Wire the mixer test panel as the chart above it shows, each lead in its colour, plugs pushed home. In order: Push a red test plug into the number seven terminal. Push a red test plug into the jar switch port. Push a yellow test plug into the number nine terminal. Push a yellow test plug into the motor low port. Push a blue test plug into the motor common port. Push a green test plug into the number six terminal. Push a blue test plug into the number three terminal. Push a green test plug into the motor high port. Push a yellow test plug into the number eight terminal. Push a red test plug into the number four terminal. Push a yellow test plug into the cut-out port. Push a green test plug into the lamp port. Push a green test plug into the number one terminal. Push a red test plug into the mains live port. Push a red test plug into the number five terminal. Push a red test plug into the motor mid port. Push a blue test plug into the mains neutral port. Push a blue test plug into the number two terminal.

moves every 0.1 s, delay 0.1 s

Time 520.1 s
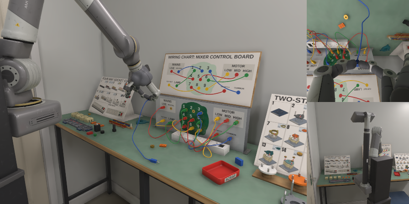C513 R497552487531585543425494566004t500484659i530626655m500512661r470626656e412423431

R515525527500499500500e540516500
R516524526500499499500e539518500
R518522526500499499500e537519503
R519521526e533519507
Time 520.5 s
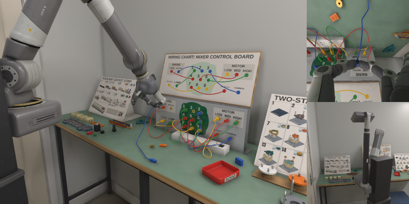C513 R504563498531585543424495565004t500484659i530626655m500512661r470626656e429430432

R519518524500499499500e528519511
R518514521e522516513
R516509518500500500500e515512514
R514505515e509509513
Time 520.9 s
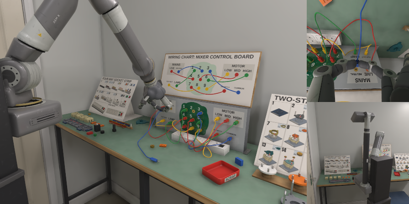C513 R513570509530585543424495564004t500484659i530626655m500512661r470626656e439437438

R509502510e505506509
R504500504e502502504
R501499500
hold
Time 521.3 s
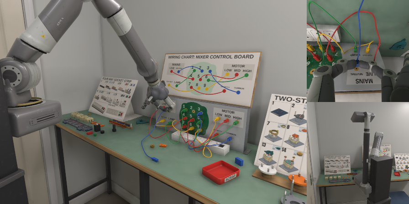C513 R515570511530585543424495564004t500484659i530626655m500512661r470626656e440439441

hold
R502499501
R504498503500499500500
R504499504
R503500504
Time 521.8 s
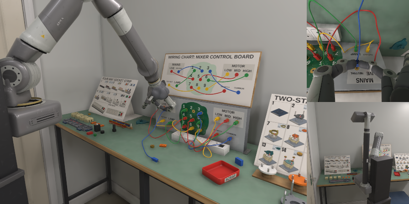C513 R516570512530585543423495564004t500484659i530626655m500512661r470626656e440439442

R503500504
R503500503
R503500502
R502499502
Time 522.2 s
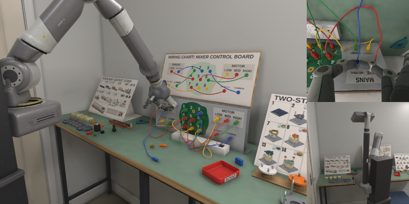C513 R517570513530585543423495564004t500484659i530626655m500512661r470626656e441440443

R501499502
hold
hold
R503500504
